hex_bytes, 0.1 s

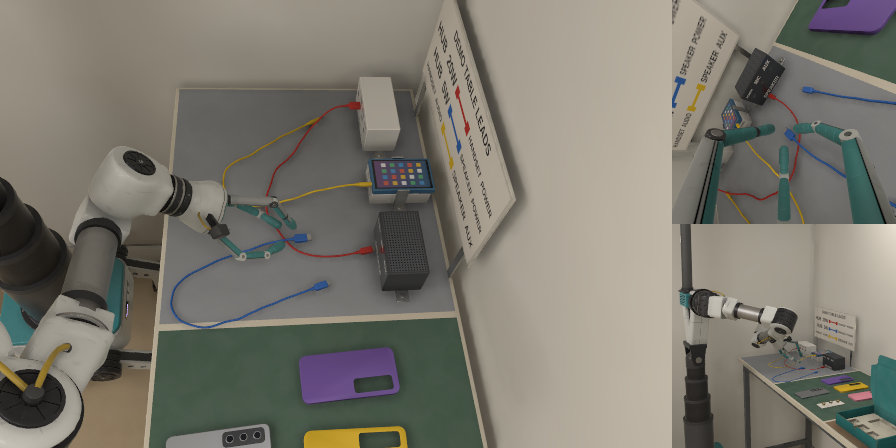R -18 834 481, 74 66 14, -65 75 -12, 32, tips 0 -22 200, 20 11 199, -20 11 199. Base. Camera 905, 8 85 51, 100 -9 0

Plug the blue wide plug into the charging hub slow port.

7B68128AD800800800DF58008617E677E7B77D98797B67E6800800800
